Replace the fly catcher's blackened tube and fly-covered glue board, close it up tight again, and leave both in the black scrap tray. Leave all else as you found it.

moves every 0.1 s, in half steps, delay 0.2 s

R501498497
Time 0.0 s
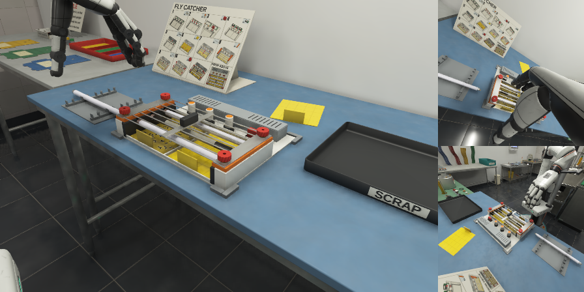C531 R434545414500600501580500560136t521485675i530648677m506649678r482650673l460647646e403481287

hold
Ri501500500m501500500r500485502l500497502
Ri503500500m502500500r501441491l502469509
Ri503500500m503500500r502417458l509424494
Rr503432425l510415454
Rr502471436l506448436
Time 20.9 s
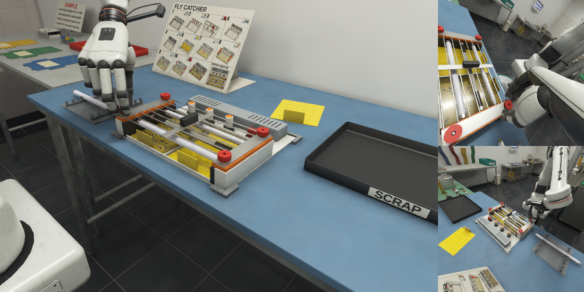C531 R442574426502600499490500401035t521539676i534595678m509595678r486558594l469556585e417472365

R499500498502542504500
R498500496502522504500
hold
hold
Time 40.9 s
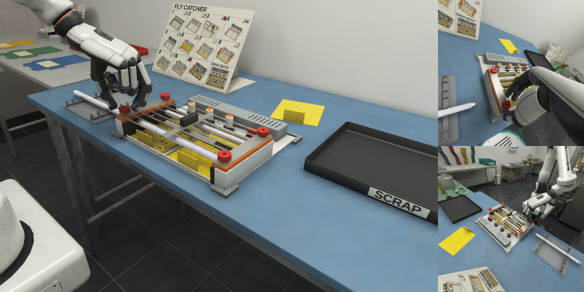C531 R441572426500600502600500497035t521538677i534594678m509595678r486557594l470556585e408462328

R499504498496600502500
R499504498496600502500
R499502498499598503500
R499502498499600503500
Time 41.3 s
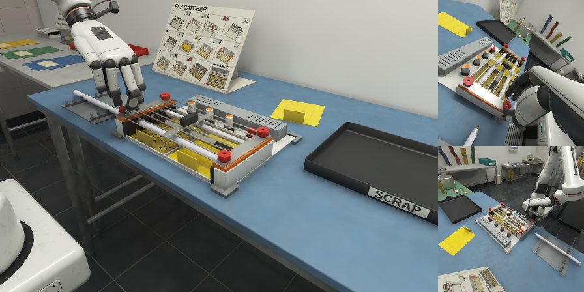C531 R441572426501600501570500429035t521538677i534594678m509595678r486557594l470556585e410466351

R501506497500600504500
R501508497500598504500
R499504498500592504500
R499502498502572504500
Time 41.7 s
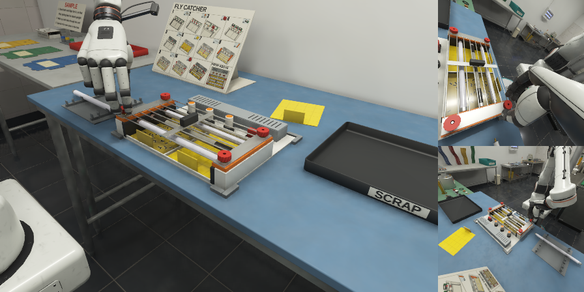C531 R442573426502600500502500400035t521538677i534594678m509595678r486557594l470556585e416472365

R499500498502548504500
R498500496502526504500
hold
hold
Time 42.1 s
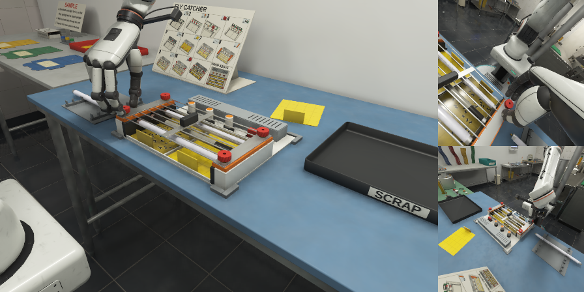C531 R442574426501600499450500414035t521538677i534594678m509595678r486557594l470556585e423474366

Rt500502500i499499500m500499500
Rt500506500i499494500m500493500
Ri500490500m500490500
Rt500505500i500495500m500494500
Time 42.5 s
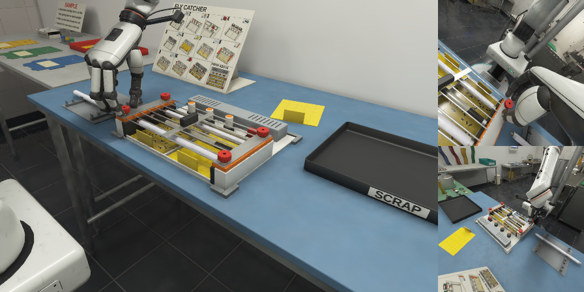C531 R442574426500600500447500415034t521539677i534594678m509594678r486557594l470556585e423474366

Rt500505500i500496500m500496500
Rm500500499
Rt500503499m500497499r500500499l500500499
Rt501508497i499496498m500494497r500500496l500500497
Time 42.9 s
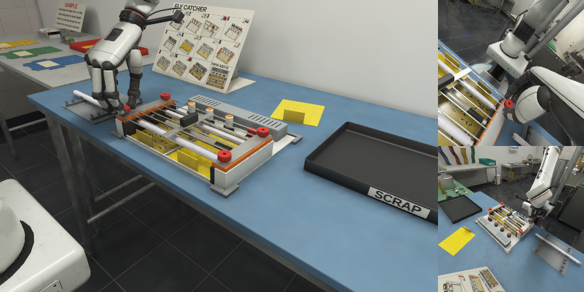C531 R442574426500600500447500415021t521545677i534586678m509587679r486557594l470556585e423474366

Rt501509497i499495498m500493497l501501496
R499498498500488500500t501510497i499495498m500493497r500500496l501501496
R499498498500468500500m500493498r500500496l501501496
R499498498500440500500r500500496
R501496497500416500500t500511497i499494499r500501496l500501497
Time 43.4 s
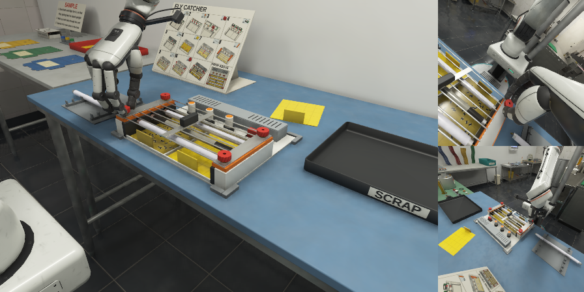C531 R441575426500600500450500413018t522546676i533585677m509586678r486557589l470557580e423474366

R501496497500404500500t499513496m499492497r500501496l500501497
R501498497499400498500t499514496i499493498r499501496l500501497
R501498497501400497500i499494498r499501496l500501497
R500496496501400497500l500501497
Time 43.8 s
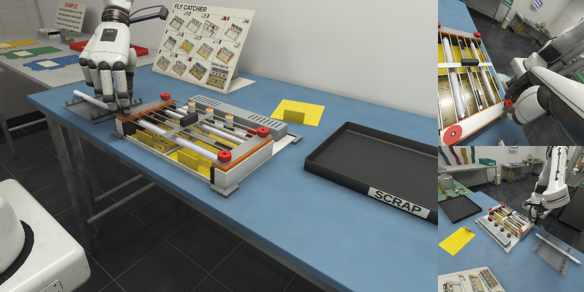C531 R441574426499600500506500400018t523546676i533584678m509585678r486558584l470558576e416472365

R500496496499398498500r500502498
R500498496499400498500
R500496496500400500500
R502496495502400499500r499502499
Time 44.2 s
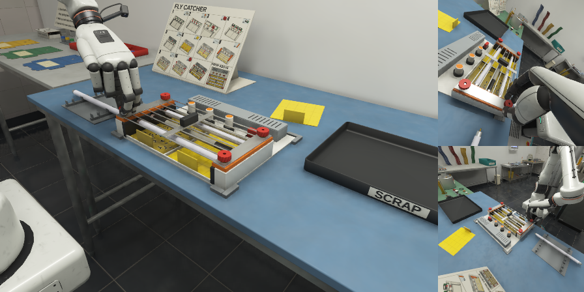C531 R441575426499600500574500433017t522546676i533583677m508585678r486559580l469559573e410466352

R502498495502402499500
R501498493503400501500
R501498493503406501500
R501498493503412501500
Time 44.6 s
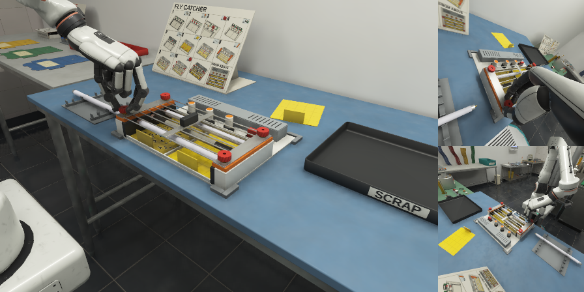C531 R441574426500600499600500504017t523546676i533583677m508584678r485561579l469559572e408462329

R502500492501424502500t497515496m500494498
R503500494503438501500
R503500494503454501500
R503500494501462502500
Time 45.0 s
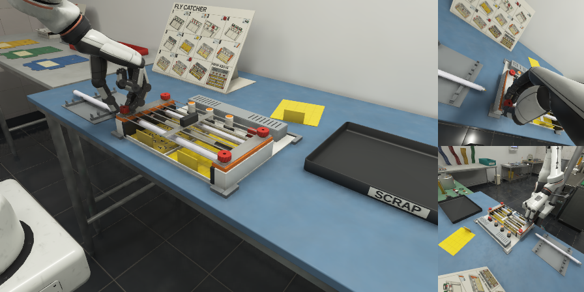C531 R441574426500600498576501565017t523547676i534584678m508585678r485561579l469559572e406463310

R504500495501468502500
R504500495502474504500t496513496i499493498
R503500496502476504500
R503500496501478502500
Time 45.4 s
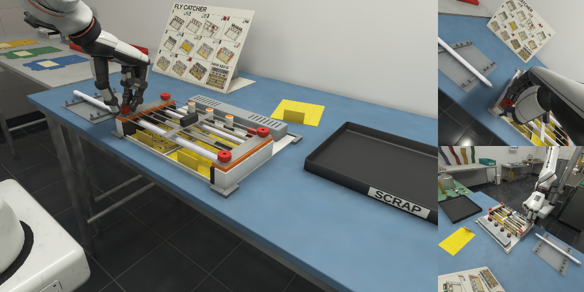C531 R441574426501600499551500586017t523547676i534585678m508585678r485561579l469559572e403464306

R504500495501478502500
R503500496501478502500
R503500496499478503500
R503500496499476503500
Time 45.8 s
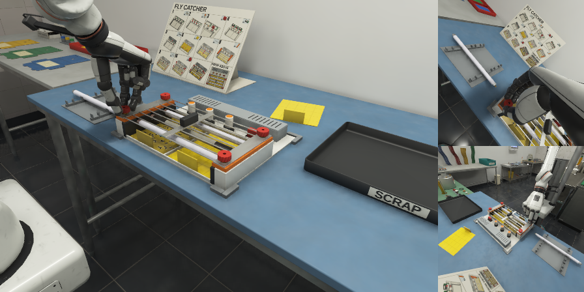C531 R441574426501600500534500594017t522547676i534585678m508586678r485561579l469559572e402464306

R503500496499474503500
R503500496501474502500
R504500498501470502500
R504500498500466504500
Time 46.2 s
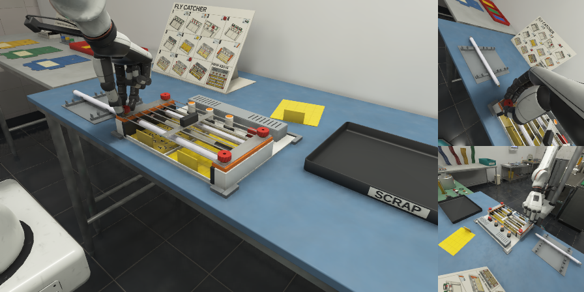C531 R441574426501600500515500599017t522547676i534585678m508586678r485561579l469559572e401463309

R504500498500460504500
R504500498499454503500
R504500498499446503500
R504500498499440503500
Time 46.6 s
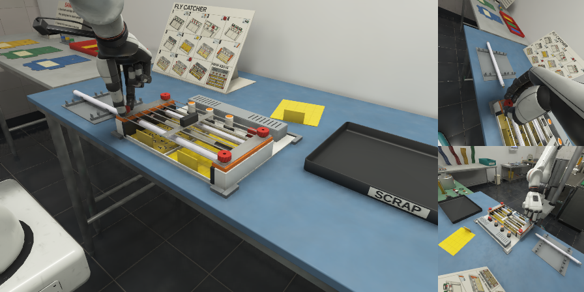C531 R441574426501600500489500599017t521547676i534585678m508586678r485561579l469559572e403462314

R504500498499432503500
R503500501497424504500
R503498501497418504500t499512496m500491496
R503496501497416504500
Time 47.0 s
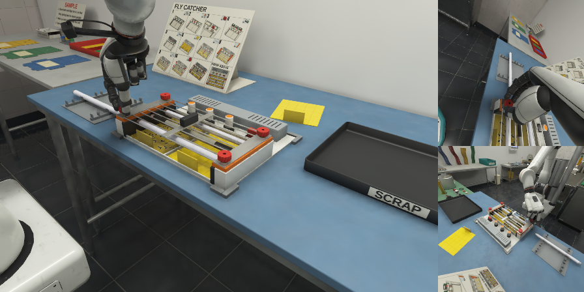C531 R441574425502600501445500584017t520547676i534584678m508586679r485561579l469559572e410462326

R503496501496430505500
R503496501496454505500
R502498499497476504500
hold
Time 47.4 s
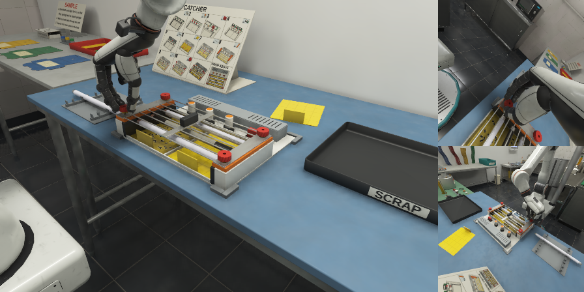C531 R441574426501600501408501539017t520547676i534584678m508586678r485561579l469559572e420464341

hold
R499492498498500501500t500509498i499497499m500493497
R498488496t500508498
R500482496500502500500
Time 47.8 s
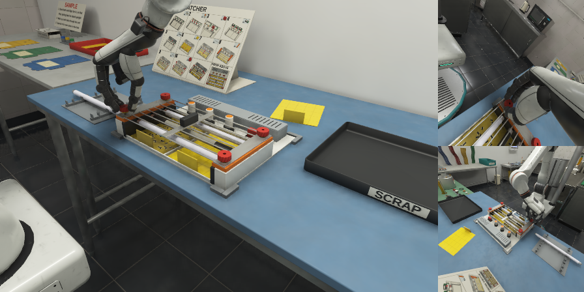C531 R441574426500600501404500528017t520547676i534584678m508586678r485561579l469559572e422465344

R501478497500506500500t500509498
R499474498500526500500
R500474500500548500500
R503474501500564500500t501511497
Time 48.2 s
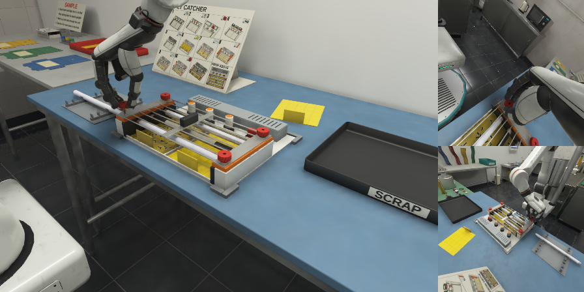C531 R441570425500600500405500530018t520546676i534584678m509586678r485561579l469559572e421465342

R507474505500572500500t501512496i499496498
R523478521502574499500t501514496i499495498m500492497
R540484540501570497500t501514496
R561492560501566497500
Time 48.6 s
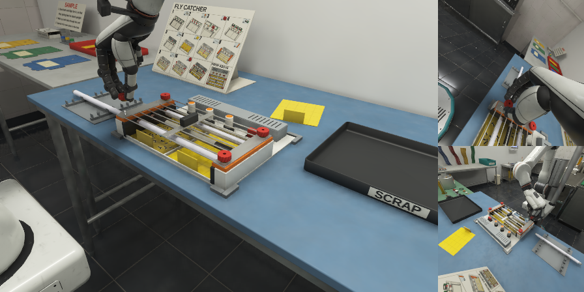C531 R442565426499600499427500568017t520546676i534584677m509586678r485561579l469559572e414462331

R576496575503562496500
R577498578503558496500
R573498574504556495500
R570498569504552495500
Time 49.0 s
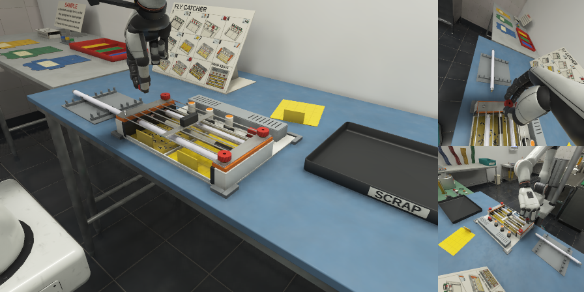C531 R454563439499600498469502595017t520547676i534584677m509586678r485561579l469559572e414462332

R562498562504546495500
R557498558504544495500
R555498554504542495500
R551498552503538496500
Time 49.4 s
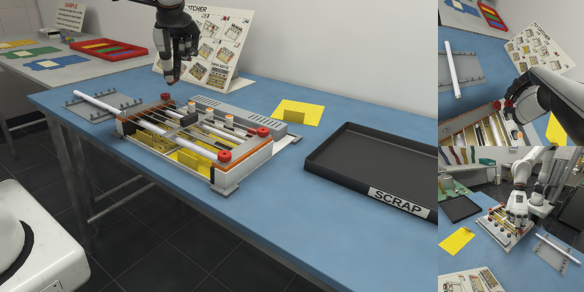C531 R469563454498600498507502600017t520547676i534584677m509586678r485561579l469559572e419464340

R548498549503536496500
R548498549502536495500
R547498547502536495500
R550498550503538496500
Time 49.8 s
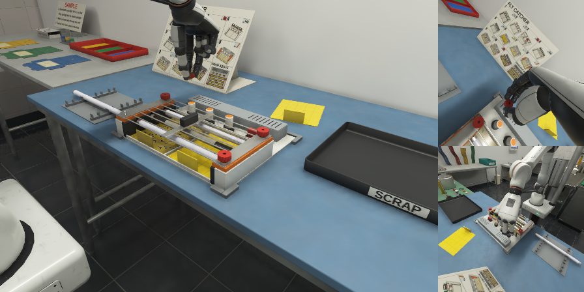C531 R481563465498600499536502593017t520547676i534584677m509586678r485561579l469559572e424467349

R554500552503542496500t502513496m500491496
R555506554500546496500
R551512552500548496500
R545528544500552496500
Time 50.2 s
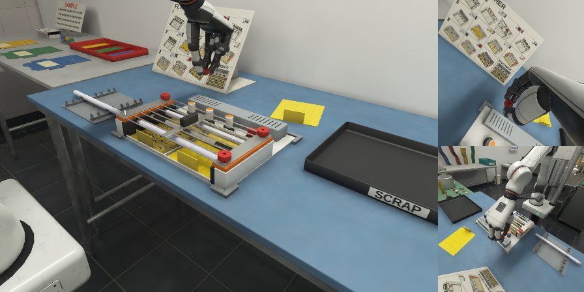C531 R492563476498600500562501579017t521546676i534584677m509586678r485561579l469559572e428472360

R535544535500556496500
R522566522502560495500
R509578509502560495500
R503576501500552496500
